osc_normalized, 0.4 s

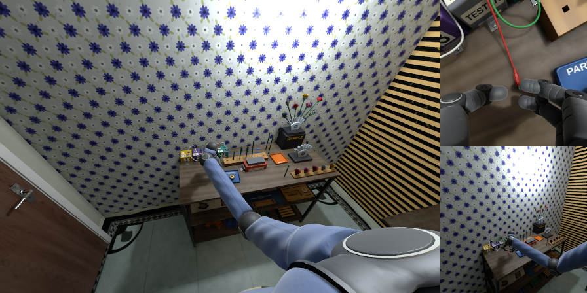R 899 -246 53, 21 -2 -98, -64 -76 -12, 18, tips 0 -21 159, 15 19 160, -15 19 160. Base. Head -20 38. Camera 139 -36 900, 74 -27 -62, -34 -94 0

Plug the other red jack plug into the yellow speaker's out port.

[-0.013, 0.007, -0.010, -0.002, 0.081, 0.002, 0.77, 0.000, 0.000, 0.000, 0.000, 0.000, 0.000, 0.000, 0.000, 0.000, 0.000, 0.000, 0.000, 0.000, 0.000]
